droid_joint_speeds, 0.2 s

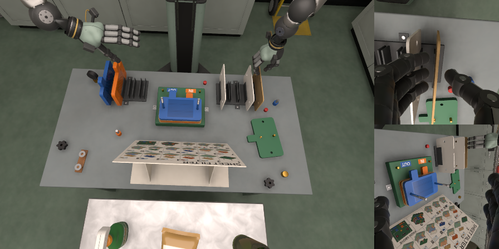R joints 95 66 -99 104 -54 43 48, 488 -192 331, -11 76 -64, 1 64 77, 126, tips 0 -76 145, 23 74 147, 0 74 147, -23 74 147. L joints 99 71 -122 120 -68 -9 47, 395 367 146, 0 0 -100, -1 100 0, 20, tips 0 20 145, 23 -18 146, 0 -18 146, -23 -18 147. Torso joints 864. Base. Camera 987 32 906, -37 1 -93, -4 100 3

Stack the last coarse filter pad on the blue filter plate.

[0.00, -0.01, 0.00, -0.01, 0.00, 0.00, 0.00, 0.00, 0.000, 0.000, 0.000, 0.000, 0.000, 0.000, 0.000, 0.000, 0.000, 0.000, 0.000, 0.000, -0.12, -0.05, -0.02, -0.08, 0.12, -0.06, -0.05, 0.84, 0.000, 0.000, 0.000, 0.000, 0.000, 0.000, 0.000, 0.000, 0.000, 0.000, 0.000, 0.000, 0.000, 0.000, 0.000, 0.00]
